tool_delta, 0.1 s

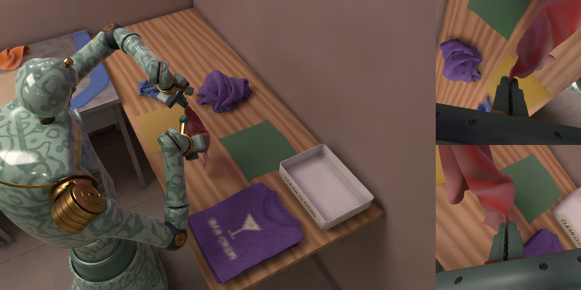R -88 960 789, 37 78 51, 91 -42 0, 3. L -154 881 944, 27 92 29, -61 40 -69, 2. Base. Camera 1984, -3 77 64, 100 3 0

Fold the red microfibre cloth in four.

R500505484503490486501 L492511503501504510498 B500500500
